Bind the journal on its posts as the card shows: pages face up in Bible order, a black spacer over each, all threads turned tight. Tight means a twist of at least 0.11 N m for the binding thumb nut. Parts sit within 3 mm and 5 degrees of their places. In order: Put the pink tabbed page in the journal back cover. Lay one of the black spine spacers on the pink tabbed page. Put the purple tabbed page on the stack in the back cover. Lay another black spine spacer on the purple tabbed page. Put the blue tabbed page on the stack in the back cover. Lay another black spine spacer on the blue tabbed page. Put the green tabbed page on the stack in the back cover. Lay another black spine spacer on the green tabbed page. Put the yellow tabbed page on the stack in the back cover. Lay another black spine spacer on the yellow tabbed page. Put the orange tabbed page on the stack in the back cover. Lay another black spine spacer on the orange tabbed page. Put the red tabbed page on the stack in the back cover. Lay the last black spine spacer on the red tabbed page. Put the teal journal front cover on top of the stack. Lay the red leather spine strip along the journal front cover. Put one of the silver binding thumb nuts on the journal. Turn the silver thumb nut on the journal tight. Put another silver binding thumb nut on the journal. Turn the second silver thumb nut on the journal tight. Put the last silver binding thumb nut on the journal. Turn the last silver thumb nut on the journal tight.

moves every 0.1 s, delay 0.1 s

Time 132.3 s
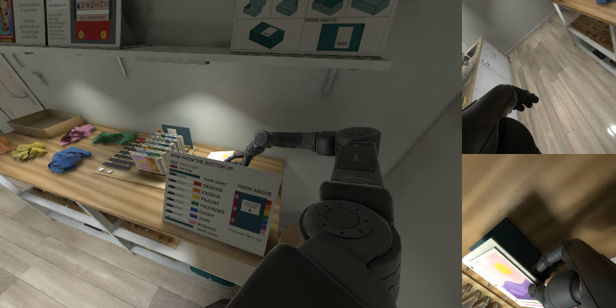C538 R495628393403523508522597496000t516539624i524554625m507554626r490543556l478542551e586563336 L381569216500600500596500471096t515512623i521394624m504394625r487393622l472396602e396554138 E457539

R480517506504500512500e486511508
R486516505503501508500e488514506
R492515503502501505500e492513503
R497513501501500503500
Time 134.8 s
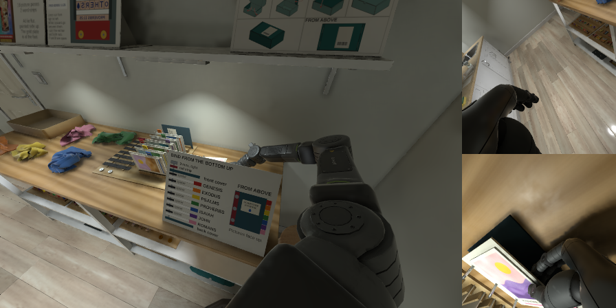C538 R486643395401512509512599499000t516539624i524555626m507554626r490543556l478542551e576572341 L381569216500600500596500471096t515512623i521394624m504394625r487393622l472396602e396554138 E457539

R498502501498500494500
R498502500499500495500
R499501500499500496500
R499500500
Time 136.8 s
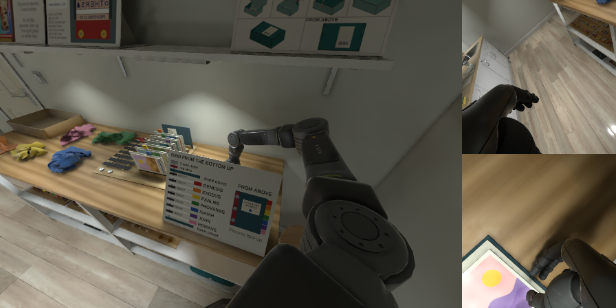C539 R492645394428570501568571482024t515528625i524566626m506568625r490539562l479540556e562562349 L381569216500600500596500471096t515512623i521394624m504394625r487393622l472396602e397554137 E457539

R469458499509488492500m500499500l500500502e479481507
R459462500510487491500r500500501e467480509
R454465501510486491500
R454465502510486491500i500499500
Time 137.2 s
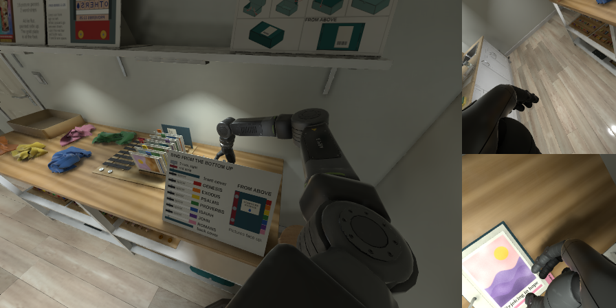C538 R483630393436577499577564501028t515526624i524569625m506568625r490540565l479539559e555555351 L381569216500600500596500471096t515512623i521394624m504394625r487393622l472396602e396554138 E457539

R454465502511487491500
R454465502511487491500
R454465501511486492500
R454466501510486492500
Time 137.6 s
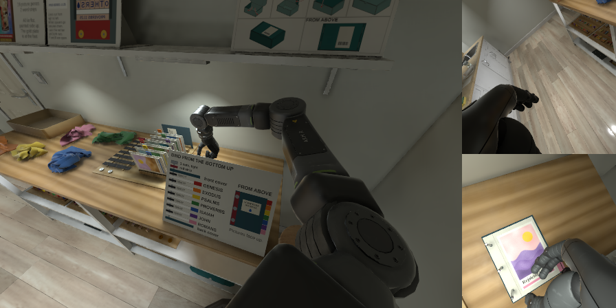C539 R463615394448585500582550527028t515525624i524568625m506568625r490540566l479539559e533547352 L381569216500600500596500471096t515512623i521394624m504394625r487393622l472396602e397554138 E457539

R454467500511487492500e451481491
R454468499511487492500
R456470498511487492500
R459473497510488493500
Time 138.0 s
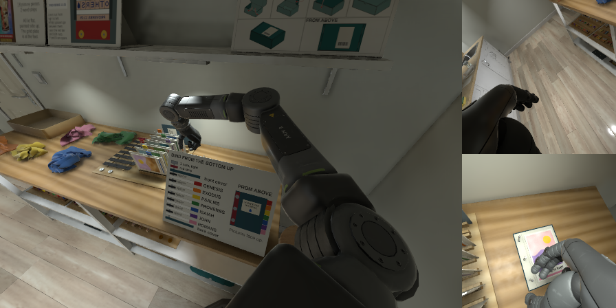C538 R447604394457590503580537547028t515525624i524568625m506568625r490540566l479539559e518542349 L381569216500600500596500471096t515512623i521394624m504394625r487393622l472396602e397554138 E457539

R464476497509490494500
R472480497507492496500
R481486498
R490490500502498499500
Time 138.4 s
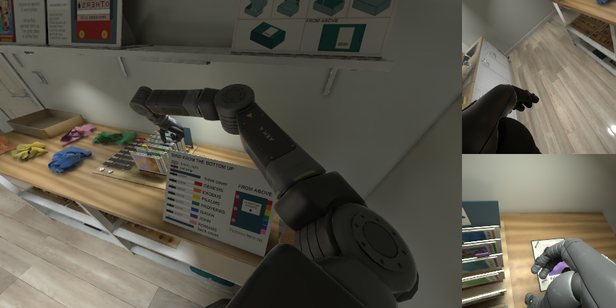C538 R431594393465593508575523563028t515525624i524568625m506568625r490540566l479539559e501539342 L382570216500600500596500471096t515512623i521394624m504394625r487393622l472396602e397554138 E457539

R496495500
R500498500500500500500
hold
hold
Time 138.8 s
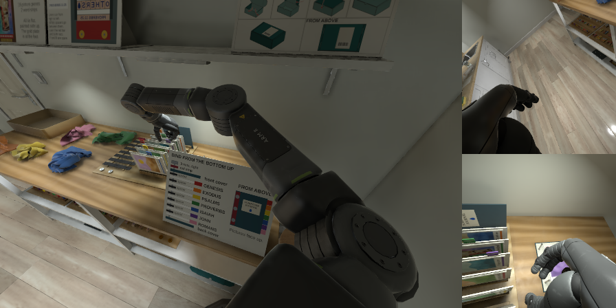C538 R429592393465593509574522563028t515525624i524568625m506568625r490540566l479539559e499539341 L382570216500600500596500471096t515512623i521394624m504394625r487393622l472396602e397554138 E457539

hold
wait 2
R503499500
hold
R503498501
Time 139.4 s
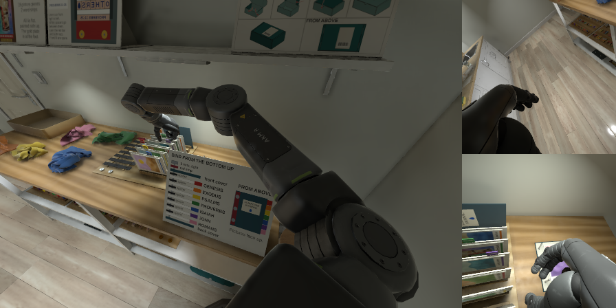C538 R429592393465593509574522563028t515525624i524568625m506568625r490540566l479539559e499539341 L382570216500600500596500471096t515512623i521394624m504394625r487393622l472396602e397554138 E457539

hold
hold
hold
B503502501
B513507504
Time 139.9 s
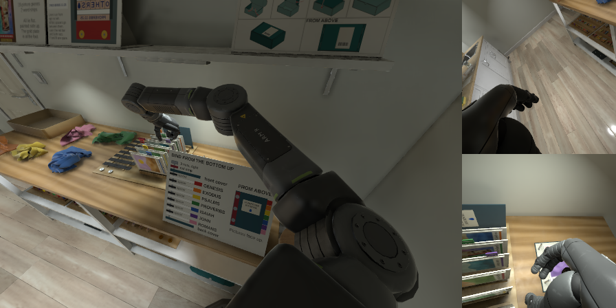C538 R429592393465593509574522563028t515525624i524568625m506568625r490540566l479539559e499539341 L382570216500600500596500471096t515512623i521394624m504394625r487393622l472396602e397554138 E457539

B526513508
B537519511
B545524514
B549526515
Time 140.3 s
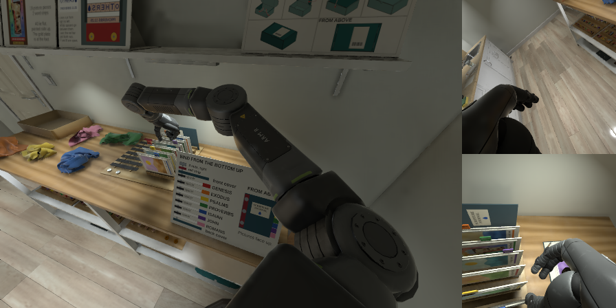C538 R428591394464593509574522563028t515525624i524568625m506568625r490540566l479539559e496539342 L381569217499600500596501471096t515512623i521394624m504394625r487393622l472396602e394554139 E457539

B548525515
B543523513
B534518510
B522512507
